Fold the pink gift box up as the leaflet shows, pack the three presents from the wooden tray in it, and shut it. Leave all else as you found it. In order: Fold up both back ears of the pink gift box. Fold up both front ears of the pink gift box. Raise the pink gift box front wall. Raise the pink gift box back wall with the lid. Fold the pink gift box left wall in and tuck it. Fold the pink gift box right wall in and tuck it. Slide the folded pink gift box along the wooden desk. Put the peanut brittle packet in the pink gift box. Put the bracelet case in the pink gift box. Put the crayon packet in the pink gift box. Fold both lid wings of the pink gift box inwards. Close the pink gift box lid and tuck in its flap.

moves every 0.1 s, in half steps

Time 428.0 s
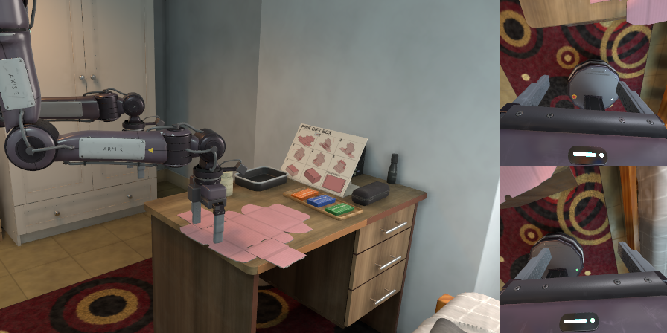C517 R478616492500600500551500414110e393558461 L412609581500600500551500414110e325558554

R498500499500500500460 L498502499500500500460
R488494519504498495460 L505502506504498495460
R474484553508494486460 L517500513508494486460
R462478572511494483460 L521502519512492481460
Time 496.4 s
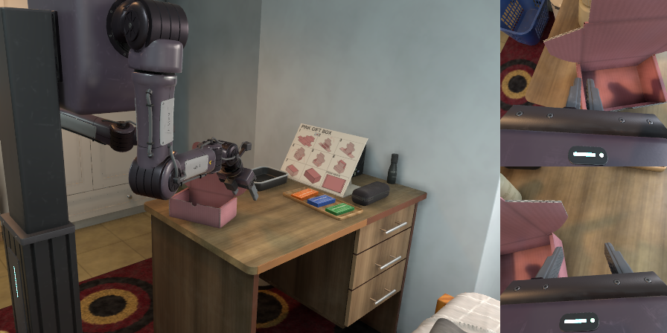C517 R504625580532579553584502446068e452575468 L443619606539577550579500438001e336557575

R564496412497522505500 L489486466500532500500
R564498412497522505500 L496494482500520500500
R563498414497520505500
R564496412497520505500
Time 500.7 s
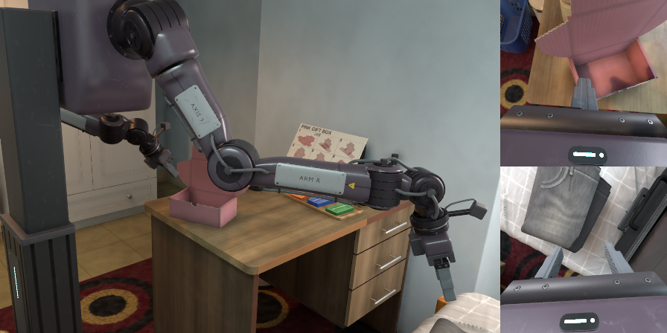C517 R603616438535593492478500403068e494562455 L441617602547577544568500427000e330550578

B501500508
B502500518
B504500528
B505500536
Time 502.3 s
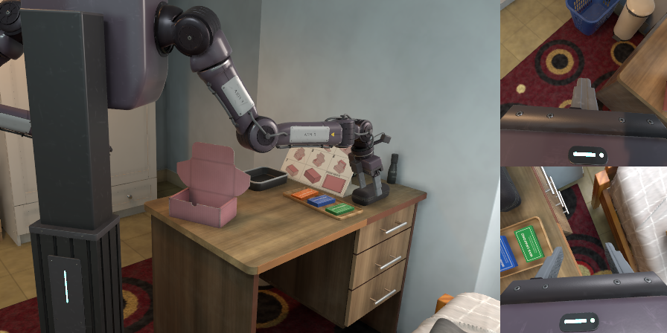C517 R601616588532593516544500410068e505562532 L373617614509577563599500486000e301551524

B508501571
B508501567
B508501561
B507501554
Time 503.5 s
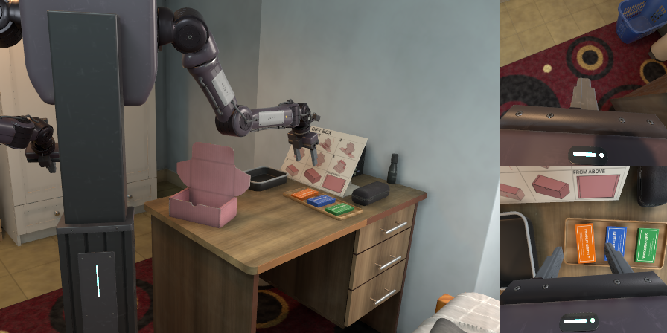C517 R560616656525593526572500431068e490562571 L338617600487577563598500521000e301550492

R498508498e500506502 L500510498e498506500
R498522498e500522502 L498524498e498522500
R498538498e500536502 L498540498e498536500
R500548498e502540502 L500550498e500542500
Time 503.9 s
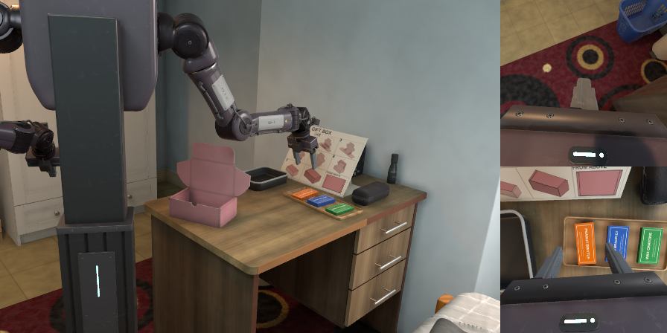C517 R560621656525593526572500431068e490567571 L337622600487577562598500521000e301555492

R500548500e502538502 L500550498e502542500
R500544498e500538502 L500546498e500540500
R498538498e500538502 L498540498e498538500
R498526498e500540500 L498528498e494534500
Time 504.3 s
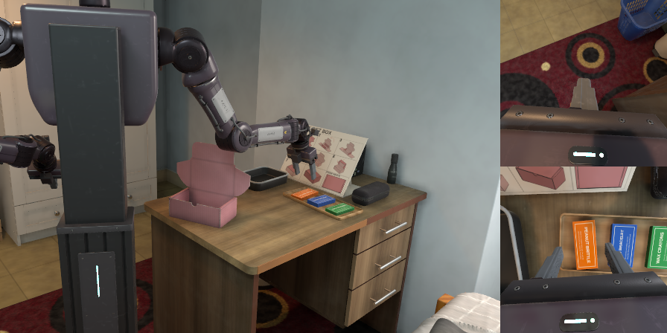C517 R560630656525593526572500431068e490576571 L338631600487577562598500521000e302564492

hold
hold
hold
L500504498
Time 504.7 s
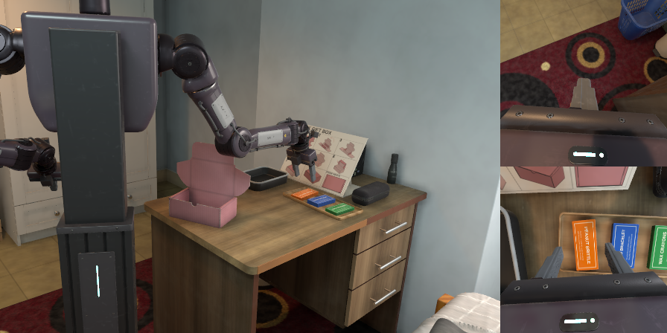C517 R560632656525593526572500431068e490579571 L337633600486577562598500521000e301567492

hold
E496500
E477499
E447498
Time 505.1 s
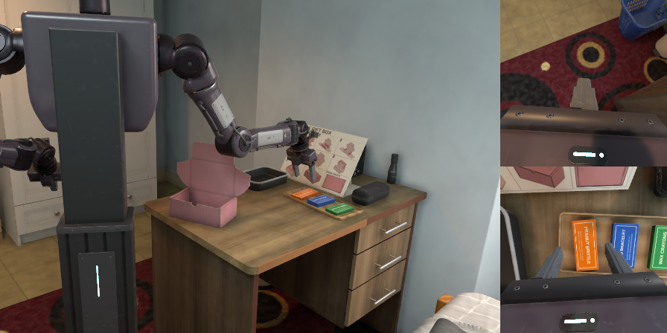C517 R560632656525593526572500431068e490578571 L337633600487577562598500521000e301567492

E413497
E386497
E373496
E377496
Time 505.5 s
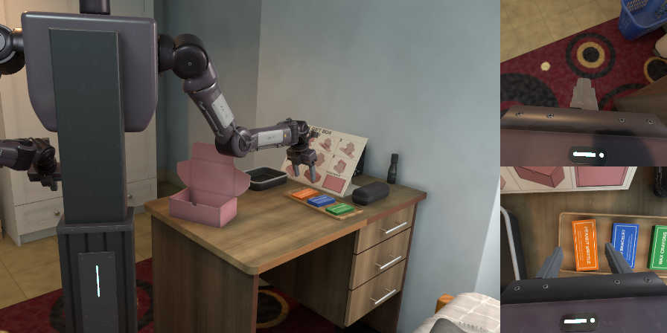C517 R560632656525593526572500431068e490578571 L338633600486577562598500521000e301567492

E397497
E431498
hold
hold
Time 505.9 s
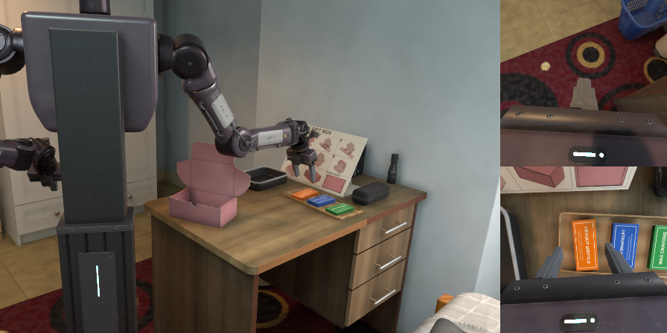C517 R560632656525593526572500431068e490578571 L338633600487577562598500521000e301567492

hold
hold
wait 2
R498504499
R500530497
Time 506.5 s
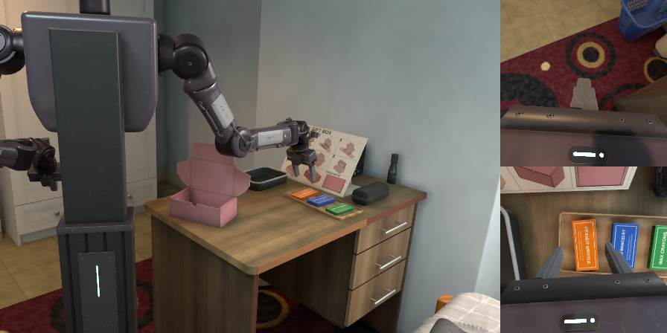C517 R560632656525593526572500431068e490578571 L337633600486577562598500521000e301567492

R501558496
R501570496
R503566497
R500546497
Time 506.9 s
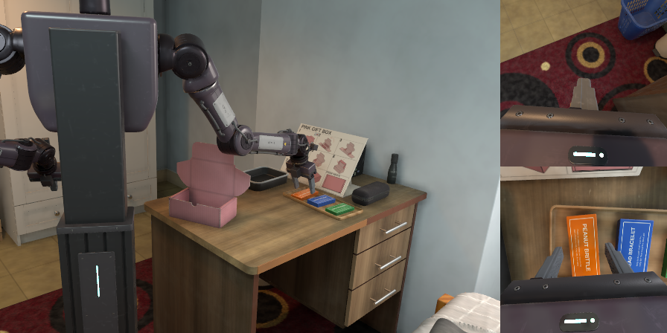C517 R561646655525593526572500431068e492577572 L338633600487577562598500521000e301567492

R498526496
R498510499
R498502499
hold
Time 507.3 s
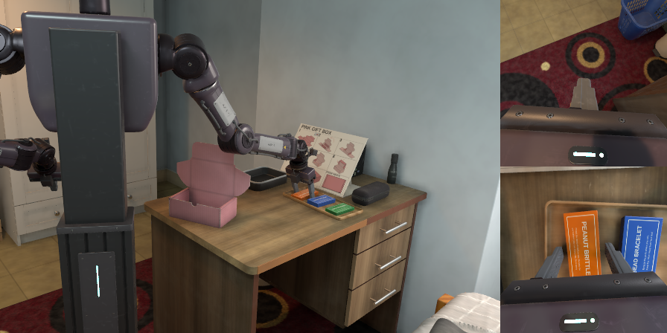C517 R560649655525593526572500431068e492577572 L337633600487577562598500521000e301567492

R500500497500502500475
hold
hold
hold
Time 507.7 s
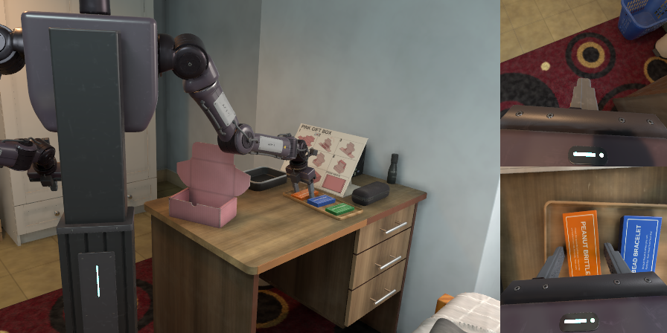C517 R561650655525593526572500430057e492577572 L338633600486577562598500521000e301567492

hold
hold
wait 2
R498472499
R495444493
